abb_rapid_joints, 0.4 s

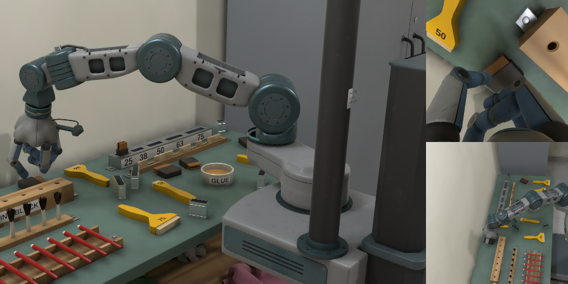R joints 20 -59 61 46 21 60 -66, 714 241 53, 26 -2 -97, 9 100 0, 32, tips 0 -25 158, -15 0 128, 0 25 158, 23 0 97. Torso joints 571. Base. Camera -534 1012 615, 62 -72 -33, -75 -66 2
MoveAbsJ [20.4,-58.6,61.4,46.3,20.8,59.5,-65.7], vmax, fine, tool0;
g_MoveTo 31.6;
Set_thumb [0.0,-25.2,157.7];
Set_index [-15.0,0.0,128.3];
Set_middle [0.0,25.4,157.6];
Set_ring [22.9,0.0,96.7];
Set_torso [571.2];
Set_base [0.0,0.0,0.0];

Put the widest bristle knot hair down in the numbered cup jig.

MoveAbsJ [20.4,-58.7,61.4,46.3,20.7,59.5,-65.7], vmax, fine, tool0;
g_MoveTo 67.8;
Set_thumb [0.0,-45.5,157.7];
Set_index [-18.4,0.0,125.0];
Set_middle [0.0,42.2,158.1];
Set_ring [23.6,0.0,98.5];
Set_base [0.1,0.0,0.0];
